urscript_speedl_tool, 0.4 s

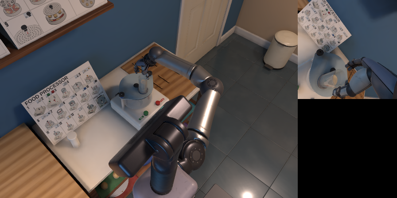R -31 933 870, 7 100 -4, -73 8 68, 62, tips 12 2 105, 20 76 106, 5 76 106, -8 35 51. Base. Camera 1257, 0 80 61, 100 0 0

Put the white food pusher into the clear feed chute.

speedl(in_tool([0.154, 0.039, -0.006, -0.02, 0.00, -0.09]), a=5)
rq_move(46)
set_thumb([0.000, 0.000, 0.000])
set_index([0.000, 0.000, 0.000])
set_middle([0.000, 0.000, 0.000])
set_ring([0.000, -0.002, 0.008])
set_base([0.000, 0.000, 0.000])
